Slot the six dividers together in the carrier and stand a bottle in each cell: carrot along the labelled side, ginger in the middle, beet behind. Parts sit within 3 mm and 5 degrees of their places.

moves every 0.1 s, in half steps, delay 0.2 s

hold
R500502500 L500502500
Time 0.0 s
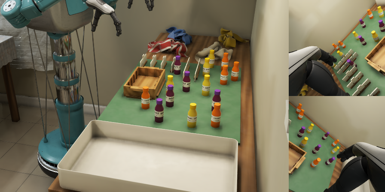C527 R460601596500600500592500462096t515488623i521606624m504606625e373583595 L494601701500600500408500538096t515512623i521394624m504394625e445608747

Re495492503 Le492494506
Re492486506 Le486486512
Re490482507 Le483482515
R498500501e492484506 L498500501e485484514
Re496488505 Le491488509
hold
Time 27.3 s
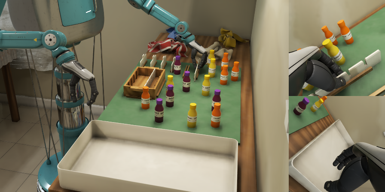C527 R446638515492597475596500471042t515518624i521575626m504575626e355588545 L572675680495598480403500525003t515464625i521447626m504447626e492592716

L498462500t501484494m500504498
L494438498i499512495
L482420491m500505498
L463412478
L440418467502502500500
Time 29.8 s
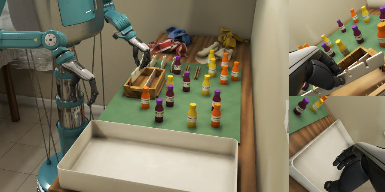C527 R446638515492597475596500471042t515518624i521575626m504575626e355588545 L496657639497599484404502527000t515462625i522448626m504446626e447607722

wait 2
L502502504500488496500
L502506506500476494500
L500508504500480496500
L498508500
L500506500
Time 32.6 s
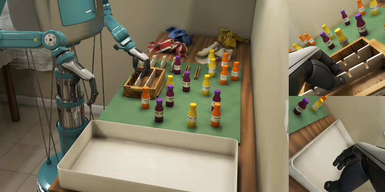C527 R446638515492597475596500471042t515518624i521575626m504575626e355587545 L496672640500598480401503516000t515462625i522448626m504446625e442608719

hold
Lt502488496i498509497m501504498
L500500500500498500500t501496499i499503499m500502500
Lt500501500i500499500m500499500
Lt500501500
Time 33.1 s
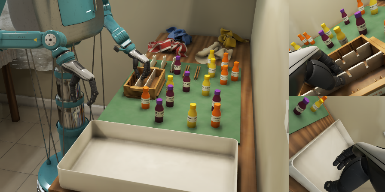C527 R446638515492597475596500471042t515518624i521575626m504575626e355588545 L496672640500598479401503516000t515462625i522447626m504445625e442608719

L500490500t500502500i501498500m500498500
L500478502t500502500i500498500m500498500
L502464504t500505500i500493500m500494500
L508458510502500500500t500510500i500488500m500489500
L525462531504502500500i499489499m500491500
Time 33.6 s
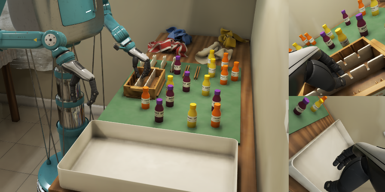C527 R446638515492597475596500471042t515518624i521575626m504575626e355588545 L496668640500598479401503515008t515466625i522444626m504442625e442607720

L542474552504502500500t500505499
L555484570506502500500e546474556
L561488579508504500500
L566488583510504500500
L568488583510504500500
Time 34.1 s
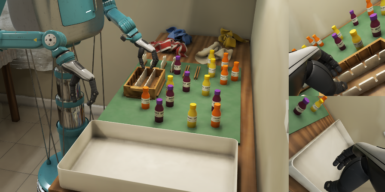C527 R446638515492597475596500471042t515518624i521575626m504575626e355588545 L506662652500599483401503516026t515474624i521433625m504433625e448604728

L568490585510504500500
L566490585510504500500e552446552
L566490585510504500500
L566490583510504500500
L566492583510504500500
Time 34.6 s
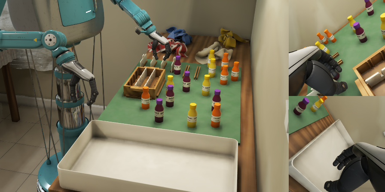C527 R446638515492597475596500471042t515518624i521575626m504575626e355588545 L525659677500600493402501521026t515473624i521433625m504433625e464589745

L564496581510504500500
L555506570508502500500
L542518552504502500500
L523524531
L509524512
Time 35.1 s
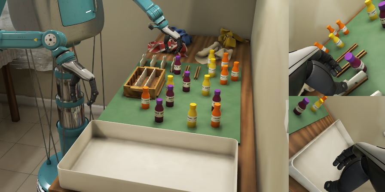C527 R446638515492597475596500471042t515518624i521575626m504575626e355588545 L540660696500600500403500524026t515473624i521433625m504433625e473578751

L500514502
L498506500502500500500
hold
hold
hold
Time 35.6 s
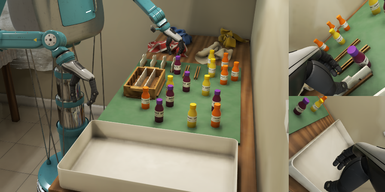C527 R446638515492597475596500471042t515518624i521575626m504575626e355588545 L541663698500600500403500525026t515473624i521433625m504433625e473579750

L502514498500500498500t500496500i500504500m500505500
L502530498
L500534500i500504500m500505500
L502528500t500497500i500504500m500505500
L500518500t500497500i500504500m500505500
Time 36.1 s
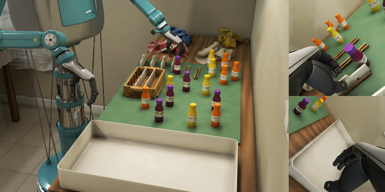C527 R446638515492597475596500471042t515518624i521575626m504575626e355588545 L541667698500600500403500525018t515470624i521437625m504437625e472583747

Li500504500m500505500
Lt500497500i500504500m500505500
L500500500t500497500i500504500m500505500
Lt500497500i500505500m500505500
Lt500497500i500505500m500505500
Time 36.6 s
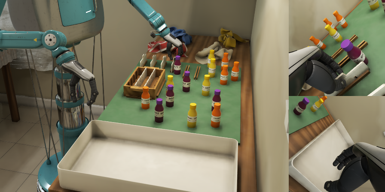C527 R446638515492597475596500471042t515518624i521575626m504575626e355588545 L541670698500600500403500525007t515466624i521442625m504445626e471584746

Lt500499501i500505500m500501500
L500498500t500498499i500501499m501502499
L500490500t501491497i499504498m501504498
L500476500t502485494i499507496m501506497e509478514
L496452494498506500500t502484494i499509496m500507496
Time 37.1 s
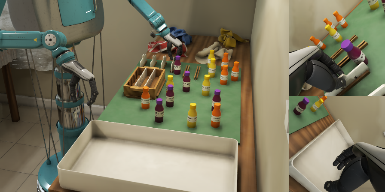C527 R446638515492597475596500471042t515518624i521575626m504575626e355588545 L541669698500600500403500525002t515464624i521447625m504447626e471584747

L489436484498516500500
L480436465500526500500t501486495
L472448449500534500500
L465464441498538500500m501506497
L465478441498540500500
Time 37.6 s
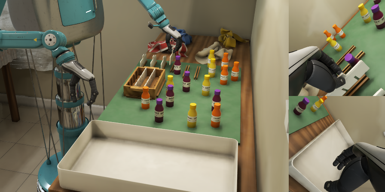C527 R446638515492597475596500471042t515518624i521575626m504575626e355588545 L538656693501600500407501537000t516463623i521447624m504448625e475574752

L465486439498540500500
L465490437498540500500
L463494438498538500500
L463496438498538500500
L463498438498540500500
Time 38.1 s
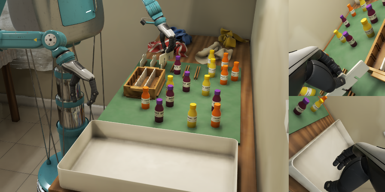C527 R446638515492597475596500471042t515518624i521575626m504575626e355588545 L529651677501600498427502568000t516463623i521447624m504448625e482568752

L465498437498540500500
L465498437498540500500
L463498438498540500500
L463498438498538498500
L463498438498538498500
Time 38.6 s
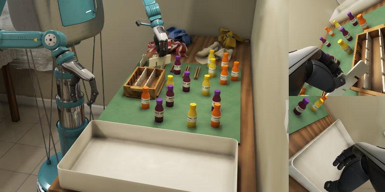C527 R446638515492597475596500471042t515518624i521575626m504575626e355588545 L519651660501600497456503590000t516463623i521447624m504448625e489570746

L463496438498540500500
L465496437500540500500
L465498437500540500500
L463498438498540500500
L463498438498538500500
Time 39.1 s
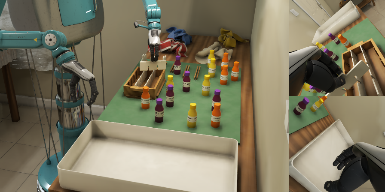C527 R446638515492597475596500471042t515518624i521575626m504575626e355588545 L509650642500600496494504600000t516463623i521447624m504448625e496577733

L461498436498538500500
L461500432500532500500
L463504436500526500500
L474512455500516500500
L487516477
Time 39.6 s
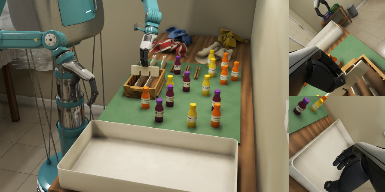C527 R446638515492597475596500471042t515518624i521575626m504575626e355588545 L499650624499600495525505597000t516463623i521447624m504448625e500583718

L496512492498502500500
hold
hold
hold
L500506500500506496500
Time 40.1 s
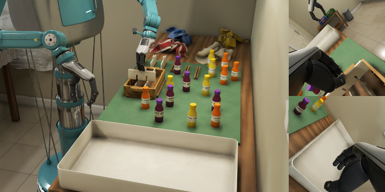C527 R446638515492597475596500471042t515518624i521575626m504575626e355588545 L497653621499600495528506596000t516463623i521447624m504448625e499585714

L500514500500510496500
L500510500500508498500
hold
L500500500t500486495i500508497
hold
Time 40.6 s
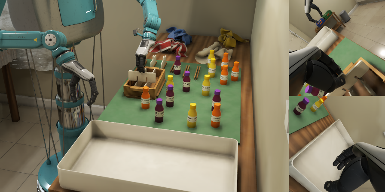C527 R446638515492597475596500471042t515518624i521575626m504575626e355588545 L497655621500600494533505594000t516463623i521447624m504448625e499586713

hold
L500506500502500498500
L500512500
L500512500
L500512500
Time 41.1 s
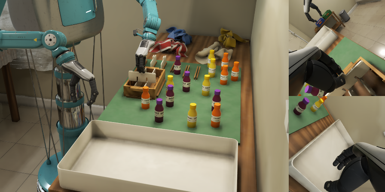C527 R446638515492597475596500471042t515518624i521575626m504575626e355588545 L497655621501600495533504594000t516463623i521447625m504448625e499586713

L500512500
L500512500
L500514498
L500518500
L500526500
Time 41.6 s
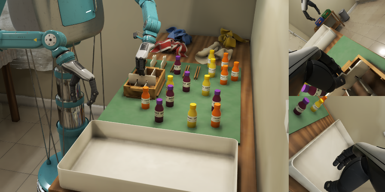C527 R446638515492597475596500471042t515518624i521575626m504575626e355588545 L497659621501600495533504594000t516463623i521447625m504448625e498587712

L498532500
L498534500
L500532502
L502520502
hold
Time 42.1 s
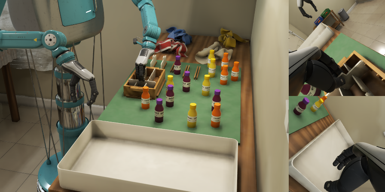C527 R446638515492597475596500471042t515518624i521575626m504575626e355588545 L497666621501600495533504594000t516463623i521447625m504448625e497590710

hold
L500502500500498500500t500489497i499506498m500505498
Lt500496499i500502499m500502499
Lt500501500i500499500m500499500
L500500500t500501500i500499500m500499500
L500490500t500502500i500498500m500498500
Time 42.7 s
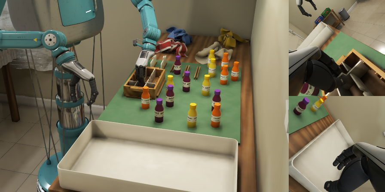C527 R446638515492597475596500471042t515518624i521575626m504575626e355588545 L497668621501600495532504595001t516463624i521447625m504448626e496591709

L500478502t500502500i500498500m500498500
L504466508500498500500t500506500i500493500m500493500
L509462518500494500500t500510500i500489500m500487500
L514470537500484502500t500507500i500490500
L520484557500474502500
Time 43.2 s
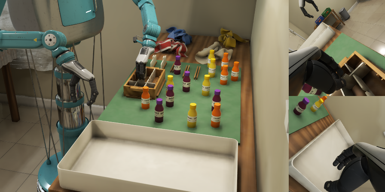C527 R446638515492597475596500471042t515518624i521575626m504575626e355588545 L498663623501600495531504595011t516468624i521441625m504442626e497589711

L523494563500466502500
L523498561500464500500
L523500559502462500500
L523502559502462502500
L523502559500462502500
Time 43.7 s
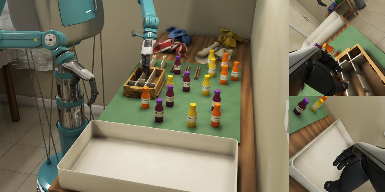C527 R446638515492597475596500471042t515518624i521575626m504575626e355588545 L503659637502600496505504600026t516474624i521433625m504433626e495584726

L523500559500462500500
L521500559500462500500
L521500559500462500500
L522500557502460502500
L523502559502460502500
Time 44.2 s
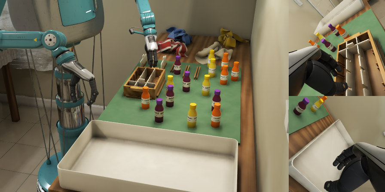C527 R446638515492597475596500471042t515518624i521575626m504575626e355588545 L509659653502600497470504595026t516474624i521433625m504433626e487580739

L523502559502462500500
L521500559502462500500
L522500557500462500500
L522502557500462500500
L523502559502462502500
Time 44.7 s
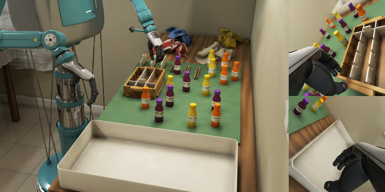C527 R446638515492597475596500471042t515518624i521575626m504575626e355588545 L515659670501600498436502577026t516474624i521433625m504433626e474579749

L521500559502462502500
L521500559502460500500
L521500559502460500500
L523500559502462500500
L525502561502464500500
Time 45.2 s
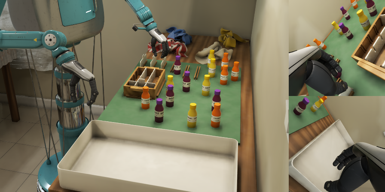C527 R446638515492597475596500471042t515518624i521575626m504575626e355588545 L520659684501600499415501552026t516474624i521433625m504433626e465580753

L525506565502468500500
L523510563500474500500
L516516543500484500500e494498502
L507518520500492500500
L502512506502498500500
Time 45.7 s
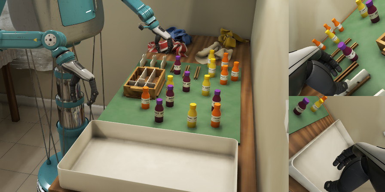C527 R446638515492597475596500471042t515518624i521575626m504575626e355588545 L526661700500600499404500526026t516474624i521433625m504433626e457581754

hold
hold
L502514498t500498501i500501501m500503500
L502530498t500496501i500503501m500506500
L502534498i500504500
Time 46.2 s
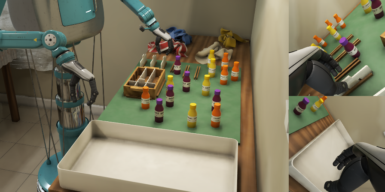C527 R446638515492597475596500471042t515518624i521575626m504575626e355588545 L527663702500600500403500525026t516474624i521433625m504433626e457581754

L500530500t499495500i500507500m500506500
L500518500t499494500i500506500m500506500
Lt500494500i500506500m500506500
Lt500494500i500507500m500506500
Lt500494500i500507500m500506500
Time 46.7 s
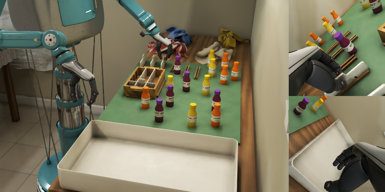C527 R446638515492597475596500471042t515518624i521575626m504575626e355588545 L527670701500600500403500525011t515467625i521441626m504442626e457585750

Lt500494499i500507499m500505499
Li499503498m500502498
Lt501489496i499506497m500503498
L500498500t502483493i499509496m500505497
L500488500t502483493i499511496m500506497
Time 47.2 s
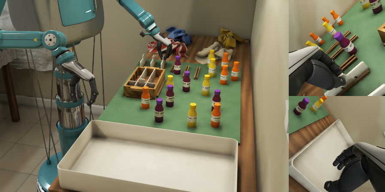C527 R446638515492597475596500471042t515518624i521575626m504575626e355588545 L527670701500600500403500525002t515463625i521446626m504446626e457585750

L500476500500502500500t502483493i499512495m501508496
L498454494500508500500
L495438486500516500500t502483494
L489440470498526500500m500507497
L482452457498534500500
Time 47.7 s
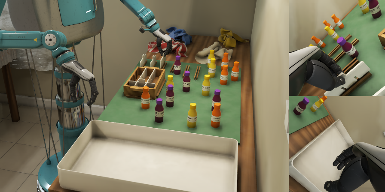C527 R446638515492597475596500471042t515518624i521575626m504575626e355588545 L527663701500600500404500528000t515462624i521447625m505447625e458582753

L480466451498538500500
L480476447498540500500
L480484445498540500500
L478488445498538500500
L478492443498538500500
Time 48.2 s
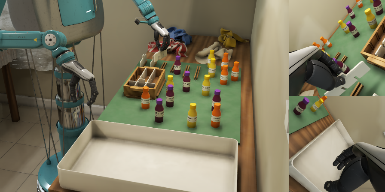C527 R446638515492597475596500471042t515518624i521575626m504575626e355588545 L522653689501600499418501557000t515462624i521447625m504447626e467570758

L478494443498540500500
L478496445498540500500
L478496445498538500500
L478496445498538500500
L478498445498538500500
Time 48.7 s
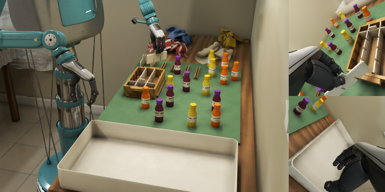C527 R446638515492597475596500471042t515518624i521575626m504575626e355588545 L516651672500600497446502584000t515462624i521447625m504447626e482566753

L480498443498538500500
L480496443498538500500
L478496443498540500500
L476498443498540500500
L478498443498538498500
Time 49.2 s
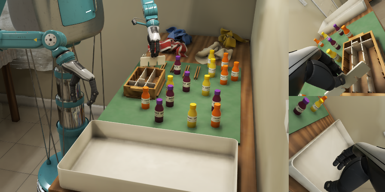C527 R446638515492597475596500471042t515518624i521575626m504575626e355588545 L510650657500600496479503598000t515462624i521447625m504447626e491569744

L478498445498538498500i499510496
L478496443498540500500
L477498441498538500500
L475502437500534500500
L475506439500528500500
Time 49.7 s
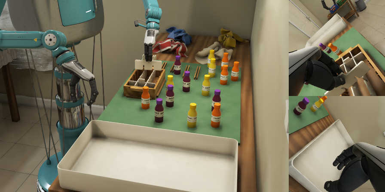C527 R446638515492597475596500471042t515518624i521575626m504575626e355588545 L504650644499600495511505599000t515462624i522447625m504447626e496574735

L482510457500516500500
L491516478500508500500
L498512492
hold
hold
